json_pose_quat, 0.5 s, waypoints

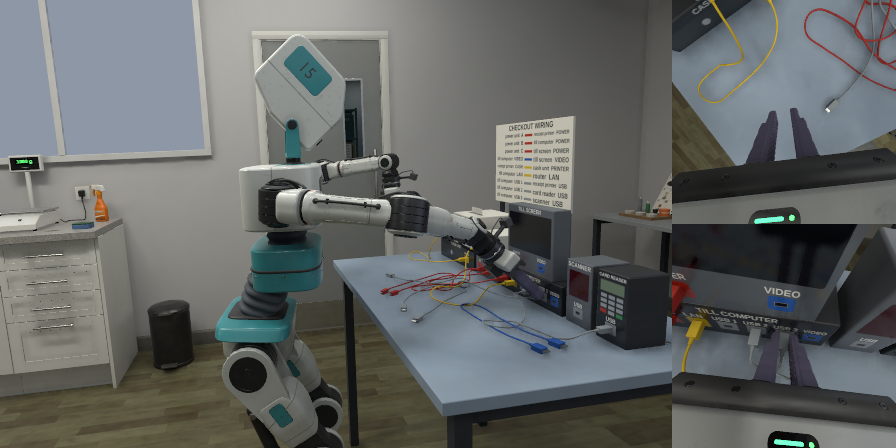R 714 -115 47, 71 13 -70, 18 -98 0, 16. L 411 383 143, 10 -2 -99, -20 -98 0, 22. Base. Camera 191 -1325 444, -1 99 -15, 100 0 -5
{"right": {"position": [0.714, -0.115, 0.047], "rotation": [0.035, -0.918, -0.081, -0.387], "gripper": 0.016}, "left": {"position": [0.411, 0.383, 0.143], "rotation": [0.007, 0.993, -0.102, 0.052], "gripper": 0.022}, "base": [0.000, 0.000, 0.000]}

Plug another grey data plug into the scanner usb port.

{"right": {"position": [0.712, -0.115, 0.047], "rotation": [0.036, -0.918, -0.083, -0.386], "gripper": 0.031}, "left": {"position": [0.410, 0.383, 0.143]}}
